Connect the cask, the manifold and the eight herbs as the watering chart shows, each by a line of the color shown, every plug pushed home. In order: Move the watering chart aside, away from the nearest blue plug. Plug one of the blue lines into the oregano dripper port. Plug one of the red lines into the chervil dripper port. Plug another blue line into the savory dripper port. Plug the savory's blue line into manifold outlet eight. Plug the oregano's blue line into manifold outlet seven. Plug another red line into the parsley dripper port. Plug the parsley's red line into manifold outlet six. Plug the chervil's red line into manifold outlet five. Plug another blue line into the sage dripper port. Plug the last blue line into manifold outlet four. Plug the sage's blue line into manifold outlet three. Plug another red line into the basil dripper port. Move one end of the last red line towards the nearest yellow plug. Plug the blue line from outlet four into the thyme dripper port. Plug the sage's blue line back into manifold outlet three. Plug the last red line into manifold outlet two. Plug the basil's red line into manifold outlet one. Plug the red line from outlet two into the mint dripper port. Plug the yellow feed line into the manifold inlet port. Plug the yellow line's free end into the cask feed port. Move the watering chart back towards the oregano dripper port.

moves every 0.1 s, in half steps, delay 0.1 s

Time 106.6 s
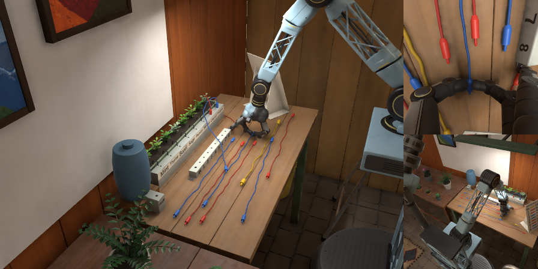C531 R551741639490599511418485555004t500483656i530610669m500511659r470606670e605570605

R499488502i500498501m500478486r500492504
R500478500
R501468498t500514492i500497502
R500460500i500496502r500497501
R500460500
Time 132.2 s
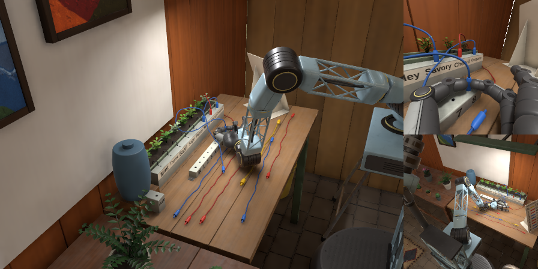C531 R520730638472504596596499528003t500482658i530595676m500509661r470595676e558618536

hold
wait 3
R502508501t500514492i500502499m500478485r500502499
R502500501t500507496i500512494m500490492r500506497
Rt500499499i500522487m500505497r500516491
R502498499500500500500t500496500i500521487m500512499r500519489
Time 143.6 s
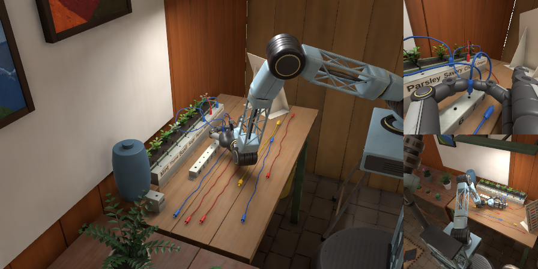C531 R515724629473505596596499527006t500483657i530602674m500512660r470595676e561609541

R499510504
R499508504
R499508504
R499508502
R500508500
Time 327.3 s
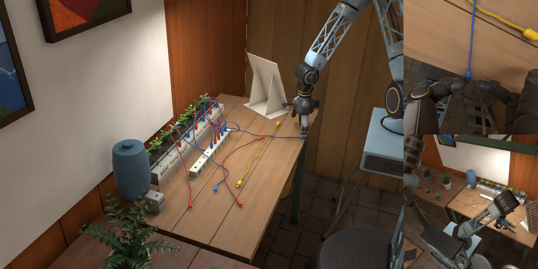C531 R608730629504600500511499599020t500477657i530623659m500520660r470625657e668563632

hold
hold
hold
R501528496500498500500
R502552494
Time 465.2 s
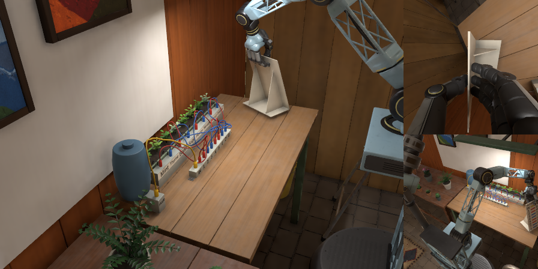C531 R571669700537589526426545450000t500488676i530508678m500509678r470510678e605564593

hold
hold
hold
R500482500500506500500
R496468499500514500500
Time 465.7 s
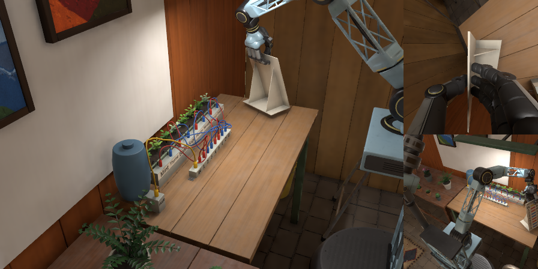C531 R571667700537589526426545450000t500488676i530508678m500509678r470510678e606563592

R485458495500524500500e480516503
R472462490501532498500
R458470488501540498500
R453478488501544498500
R454488493500544500500
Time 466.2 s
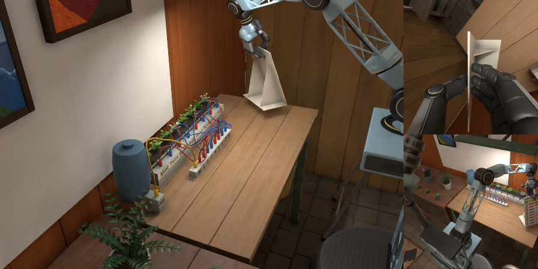C531 R565657698543589515416545471000t500488676i530508678m500509678r470510678e601567594

R454496493500544500500
R456504493500544500500
R454512493499544498500
R455516489498544499500
R458520486500544500500
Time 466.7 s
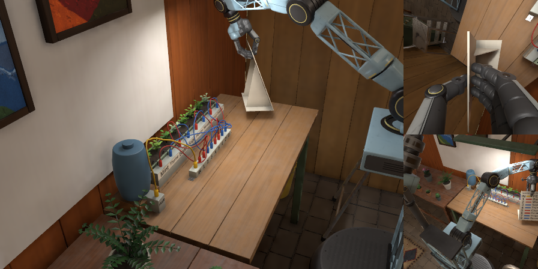C531 R553657695546589498411546505000t500488676i530508678m500509678r470510678e592583604

R461524482500544500500
R462532480500542500500
R473542486500534500500
R484544489500526500500
R493538494498516499500
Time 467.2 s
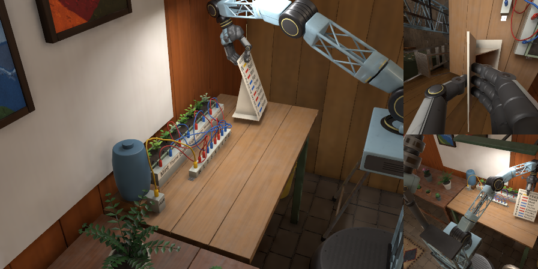C531 R544665691542589483418545535000t500488676i530508678m500509678r470510678e588597612

R498532499i500491496
R502518501
hold
hold
hold
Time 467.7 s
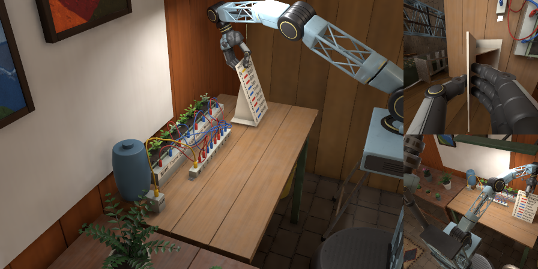C531 R543671690542589480420546539000t500488676i530508678m500509678r470511678e587600614

R500504500
R500510500
R500512500
R500510500
hold
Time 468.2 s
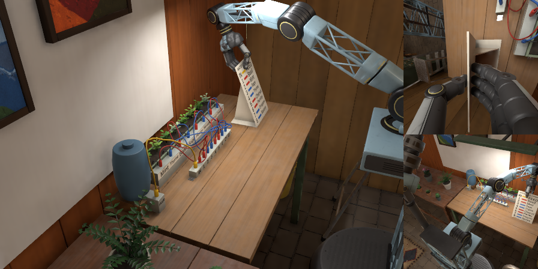C531 R543673690541589480420546539000t500488676i530508678m500509678r470511678e586600614

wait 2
Rt500507497i500496498m500497499r500497499
Rt500501500i500499500m500499500r500499500
Rt500499500i500501500m500501500r500501500
hold
Rt500499500i500501500m500501500r500501500
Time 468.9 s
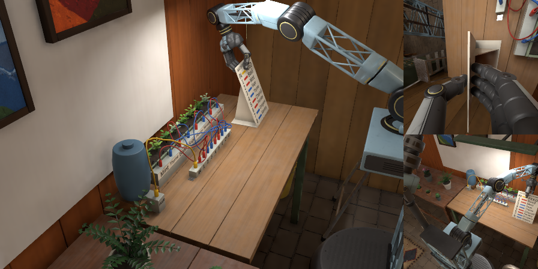C531 R543673690542589480420546539001t500486676i530510679m500511678r470512678e586600614

Rm500501500r500502500
Rt500495500i500505500m500505500r500505500
Rt500490499i500511499m500509500r500509500
Rt500489499i500513499m500511500r500511500
Rt500488500i500513500m500512500r500512500
R500500500t500489500i500512500m500512500r500512500
Rt500488500i500512500m500512500r500512500
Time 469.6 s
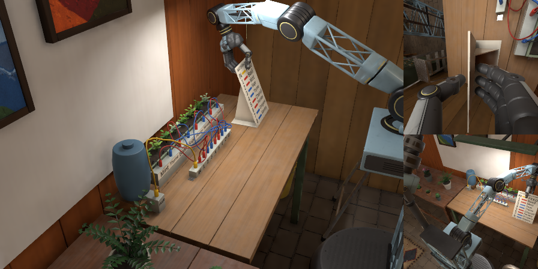C531 R543673690542589480420546539023t500475676i530522678m500522678r470523678e586601614

Rt500488500i500512500m500512500r500512500
Rt500488500i500512500m500512500r500512500
Rt500490500i500509500m500510500r500509500
Rm500506500r500505500
hold
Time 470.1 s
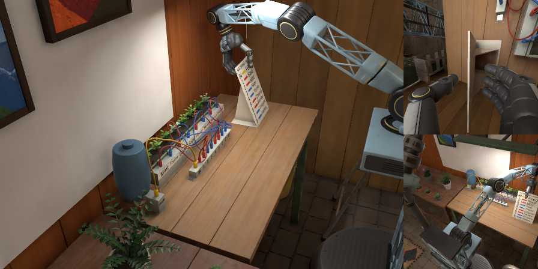C531 R543673690542589480420546539058t500459676i530540678m500540678r470541678e586601614

hold
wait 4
R500498500
R500494500501500502500
R498488501
R493480502501500504500
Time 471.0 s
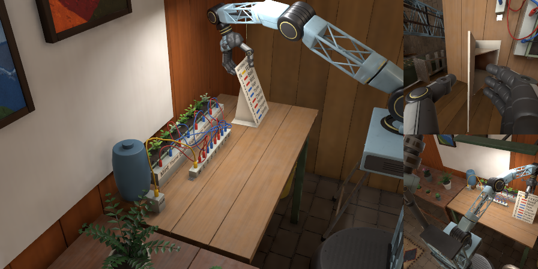C531 R543673690541589481420545539063t500455676i530542678m500542678r470542678e587600614

R488468507502500507500
R483446509505500512500
R478426510508500515500
R471416512509500517500
R469416514509500517500
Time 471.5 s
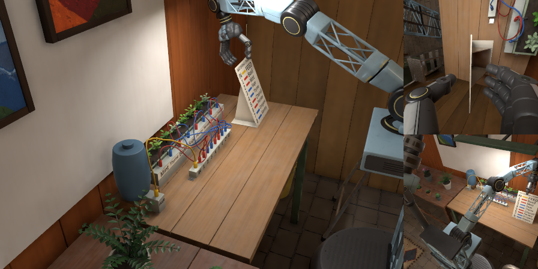C531 R539660693533593485416536541063t500455676i530542678m500542678r470542678e589596614

R471418514508500517500
R476428512506500514500
R480442511505500512500
R486462506503500509500
hold
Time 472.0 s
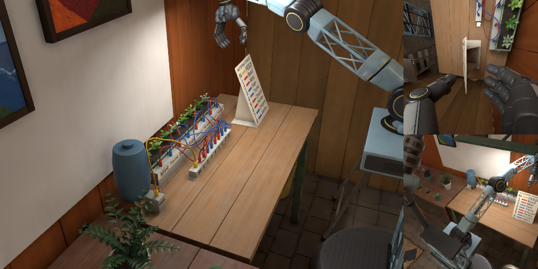C531 R532642696521597491412523542063t500455676i530542678m500542678r470542678e593594617

hold
hold
hold
R500498500
hold
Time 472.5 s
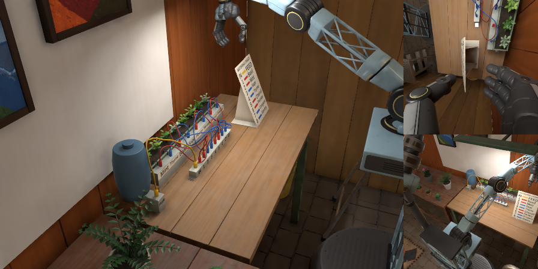C531 R531641696519598491412521542063t500455676i530542678m500542678r470542678e594593617

hold
hold
hold
hold
hold
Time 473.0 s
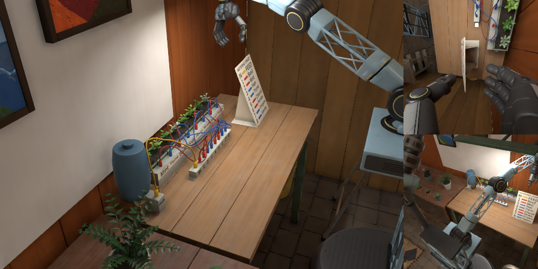C531 R531641696519598491412521542063t500455676i530542678m500542678r470542678e594594617

hold
hold
hold
hold
hold
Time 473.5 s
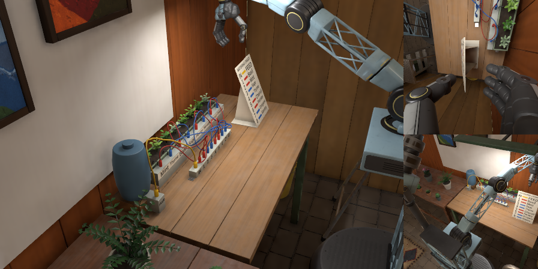C531 R531641696519598491412521542063t500455676i530542678m500542678r470542678e594594617

done
